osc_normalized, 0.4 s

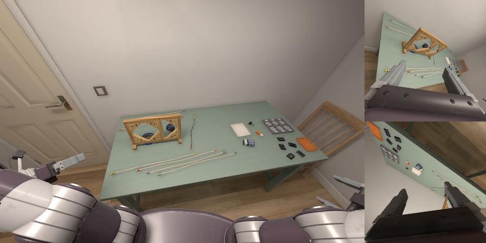R 238 -543 333, 74 15 -66, -60 60 -53, 94. L 280 472 368, 81 -40 -44, -11 -83 55, 94. Base. Head 4 44. Camera 21 4 864, 72 5 -69, 7 -100 0

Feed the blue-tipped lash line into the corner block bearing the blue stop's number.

[0.009, -0.003, -0.005, 0.000, 0.000, 0.000, -1.00, 0.007, -0.006, 0.000, 0.000, 0.000, 0.000, -1.00, 0.524, -0.437, 0.212, 0.000, 0.000]
